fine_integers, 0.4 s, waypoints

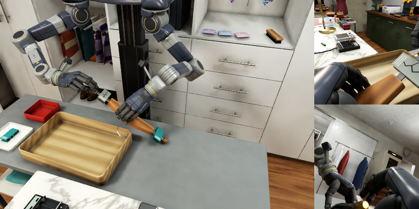R 482 78 220, -3 82 -57, 30 55 78, 26, tips 15 26 124, 24 67 125, 6 68 126, -10 40 65, -22 39 59. L 484 200 143, 2 -63 -77, -98 15 -14, 40, tips 15 -19 124, 21 -73 125, 4 -74 125, -12 -74 122, -28 -70 109. Base. Camera 1142 561 743, -75 -24 -61, -31 95 0
48195,7763,21952,-3825,-26116,-13635,2579,1467,2648,12421,2381,6690,12500,600,6764,12565,-1005,4033,6487,-2181,3944,5903,48389,19968,14287,16620,-20292,7444,3987,1498,-1902,12423,2110,-7333,12541,390,-7446,12486,-1239,-7352,12154,-2776,-6970,10885,0,0,0

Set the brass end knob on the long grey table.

48270,7708,21957,-12650,-20389,-10485,2591,1488,2668,12425,2379,6695,12498,598,6770,12562,-1007,4039,6563,-2083,3943,6002,48380,19998,14349,16626,-20297,7438,2539,1663,-5799,11027,2012,-5259,12033,428,-6213,12118,-1190,-6757,12015,-2716,-6807,10873,-8,10,-2
